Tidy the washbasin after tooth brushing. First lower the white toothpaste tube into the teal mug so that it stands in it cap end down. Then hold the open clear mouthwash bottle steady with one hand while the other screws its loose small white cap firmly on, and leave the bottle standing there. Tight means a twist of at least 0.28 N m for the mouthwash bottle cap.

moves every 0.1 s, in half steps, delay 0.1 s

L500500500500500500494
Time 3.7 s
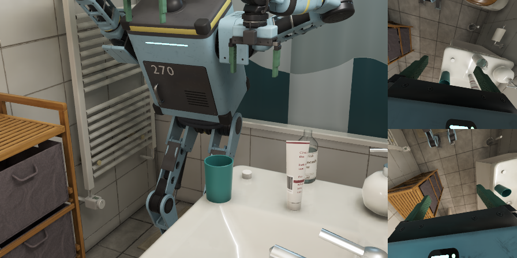C520 R464546602500600500588500453110e407518645 L542578559500600500589500454110e605535601

R504504498502506492500 L502502490500484500500
R510512496506514480500 L508504472500458500494
R516524492510518474500 L514508448500440500500
R520532486510520472500 L518512426500436500493
R526540482510522472500 L522516412500438500500
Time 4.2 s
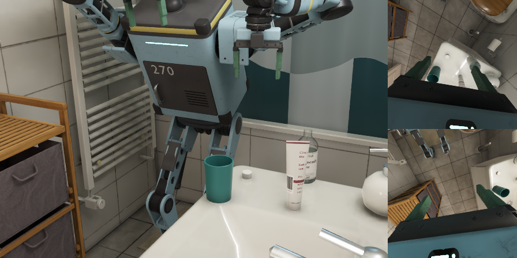C520 R467550601515599504582490444110e403521644 L544579551500600501599500486092e603533600

R530548480510522472500 L524516408498438500494
R532552478510520470500 L524516406498436500500
R532552478508520470500 L524516404498436500494
R530552476508520472500e476544488 L524516404500438500500
R530552476510520472500 L526516404500438500494
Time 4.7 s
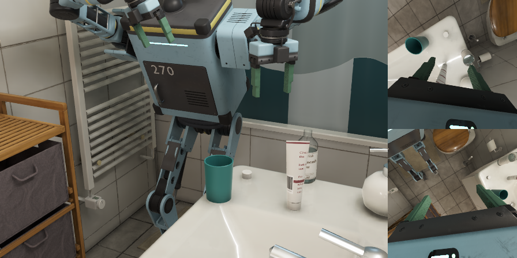C520 R474562596539592507566477429110e396534639 L549583528500600500592500539079e592528592

R530552476510520472500 L526516404498438500500
R530552474510522472500 L524518404498436500493
R528548476508520472500 L522520410498440500500
R526542478508518474500 L518520422498446500500
R526542480508518476500 L516522434498448500494e442556448
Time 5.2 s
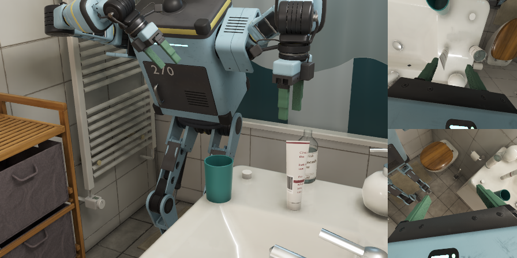C520 R483577588565576504542469415110e391548635 L557588501500600501551499586066e574532578

R526544478508518474500 L512528454500444500500
R524544478508518476500 L508532474500446500500
R514526486504510486500 L502518488498466500500
R506508496
L500500502
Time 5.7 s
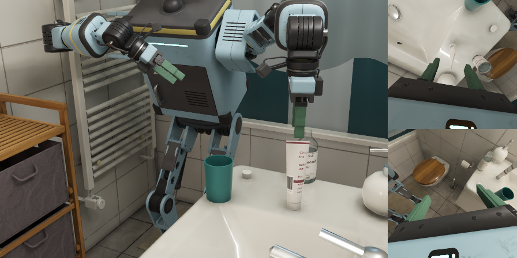C520 R488586583578563498524468408110e388561634 L559594492500600500512500599060e564543569

R500500502500500500500
hold
hold
hold
L500518500
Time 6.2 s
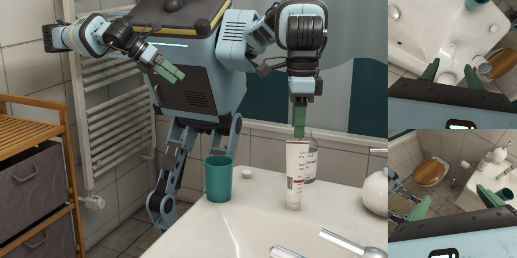C520 R489586583578563498524468408110e388562634 L559594492500600500512500599060e564542569

L502540500500500500487
L504562502
L504574502500500500470
L502566502
L502548500
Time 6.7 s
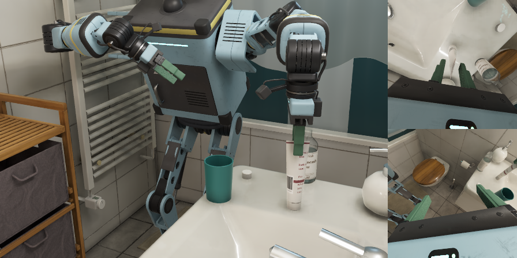C520 R489586583578563498524468408110e388562634 L560609493500600500512500599030e567546569

L500524500
L500508500
hold
L500500500500500500480
hold
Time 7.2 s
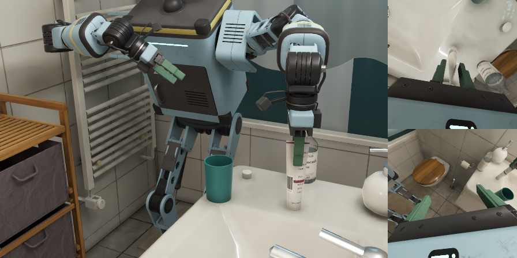C520 R489586583578563498524468409110e388562634 L560613493500600500512500599030e569548569

hold
hold
hold
L500500500500500500494
hold
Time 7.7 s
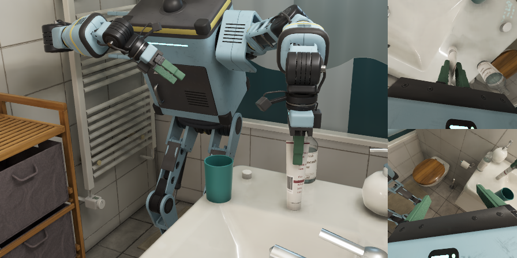C520 R489586583578563498524468408110e388562634 L560613493500600500512500599015e569548569

hold
R512520488504510488500e496522500 L500478500
R524542476508518476500e496550498 L498454502
R528552474510520472500e498566498 L490426502
R528550474510522470500e500570500 L480410506
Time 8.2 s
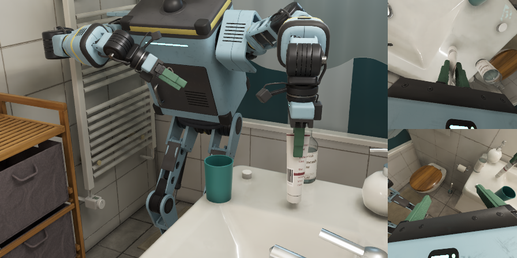C520 R492592580584554494513469406110e388567633 L559607493500600500512500599015e568546569

R528550472508522470500 L454414516
R526550472508520472500 L432428524e490462512
R524550472510520472500 L414442528
R526550472510522472500 L408454530e482470508
R524548472508522472500 L404460530e476478504
